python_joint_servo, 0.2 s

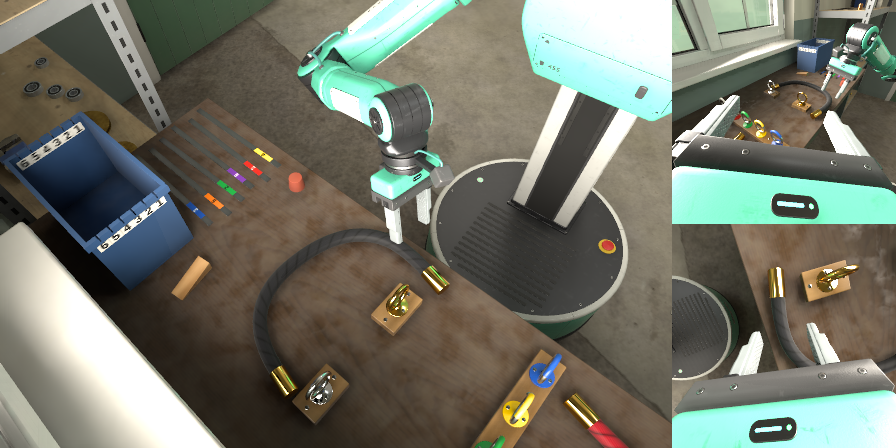R joints 45 34 -43 120 -119 100 -18, 524 -121 95, 20 29 -94, 97 -19 15, 58. L joints 4 44 20 132 -81 61 -37, 483 276 275, 56 -81 -17, -82 -53 -20, 110. Torso joints 538. Camera 927 88 805, -39 -37 -84, -62 78 -6
right.servo_j([0.790, 0.598, -0.753, 2.102, -2.075, 1.747, -0.312])
right.gripper.move(0.058)
left.servo_j([0.067, 0.770, 0.350, 2.301, -1.420, 1.070, -0.652])
left.gripper.move(0.110)
torso.move(0.538)

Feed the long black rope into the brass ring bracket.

right.servo_j([0.792, 0.591, -0.764, 2.090, -2.075, 1.747, -0.329])
right.gripper.move(0.055)
left.servo_j([0.067, 0.770, 0.351, 2.301, -1.420, 1.070, -0.653])
